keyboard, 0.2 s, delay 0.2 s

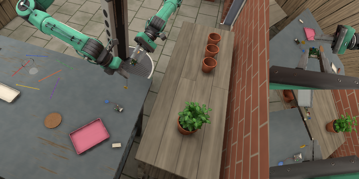R -39 699 538, 63 77 -6, 67 -59 -45, 1. L 6 677 629, -52 40 -75, -70 -71 10, 29. Camera 902, 0 84 55, 100 0 0

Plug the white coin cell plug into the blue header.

R> d3 r2 w7 z3 L> x10
